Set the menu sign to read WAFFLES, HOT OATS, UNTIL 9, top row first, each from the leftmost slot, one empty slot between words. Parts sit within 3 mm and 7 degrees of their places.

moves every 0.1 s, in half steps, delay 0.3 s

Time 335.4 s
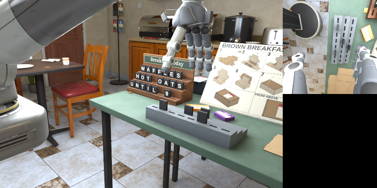C517 R533530421494600494569508572152t500407676i530590678m500590678r470590678e494477337

done
